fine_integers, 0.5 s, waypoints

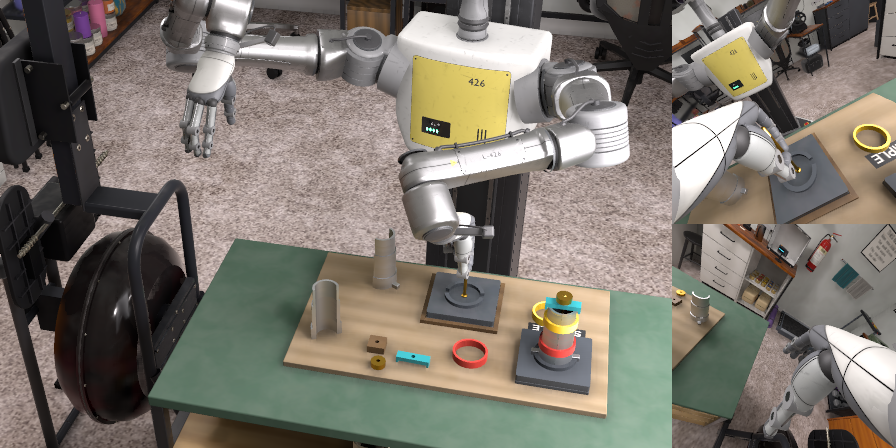R 594 -320 1121, 0 0 -100, 100 0 0, 104, tips 9 -10 133, 25 112 135, 7 113 135, -11 113 131. L 595 170 957, -9 17 -98, 98 17 -6, 0, tips 18 -42 122, 20 -58 123, 7 -48 68, -11 -47 60. Base. Camera 1946 520 2029, -75 -33 -58, -40 92 -1
59419,-31959,112133,-22192,-22204,29,10370,876,-999,13306,2488,11227,13491,650,11270,13534,-1137,11310,13134,59466,17018,95685,-19168,-22554,-1053,0,1832,-4209,12159,1959,-5816,12327,685,-4843,6780,-1083,-4703,6024,0,0,0

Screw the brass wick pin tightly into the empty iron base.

59383,-32002,112113,-22185,-22202,24,10370,877,-993,13308,2491,11221,13493,655,11266,13535,-1140,11305,13136,59354,17003,95633,-23766,-17692,-1633,48,2032,-6209,11259,2332,-3923,11149,683,-4821,6756,-1081,-4709,6023,1,-9,-3
